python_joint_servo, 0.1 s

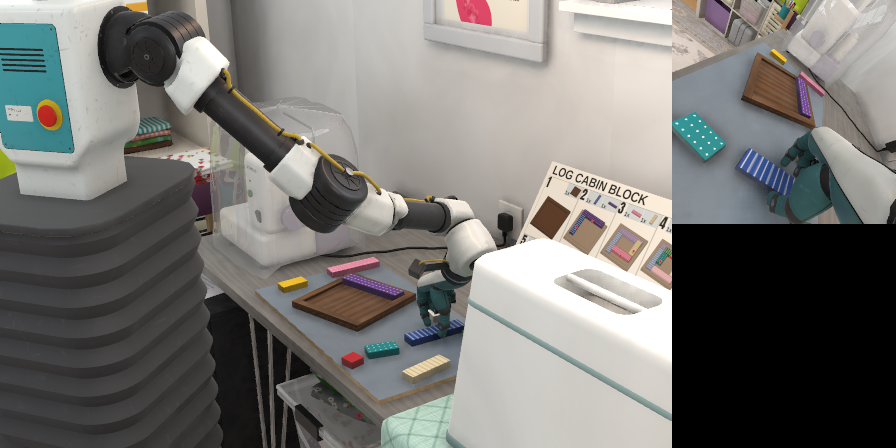R joints 3 46 58 89 -64 -88, 327 -505 33, 0 0 -100, 67 74 0, 22, tips 15 21 124, 15 73 125, 7 43 74, -9 40 66, -21 39 59. Torso joints 448. Base. Camera -1196 -971 841, 86 37 -35, 38 -92 -5
arm.servo_j([0.052, 0.800, 1.008, 1.554, -1.116, -1.533])
arm.gripper.move(0.022)
arm.move_thumb(0.015, 0.021, 0.124)
arm.move_index(0.015, 0.073, 0.125)
arm.move_middle(0.007, 0.043, 0.074)
arm.move_ring(-0.009, 0.040, 0.066)
arm.move_little(-0.021, 0.039, 0.059)
torso.move(0.448)
base.move(0.000, 0.000, 0.000)

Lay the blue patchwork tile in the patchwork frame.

arm.servo_j([0.067, 0.788, 0.980, 1.545, -1.117, -1.553])
arm.move_ring(-0.010, 0.040, 0.066)
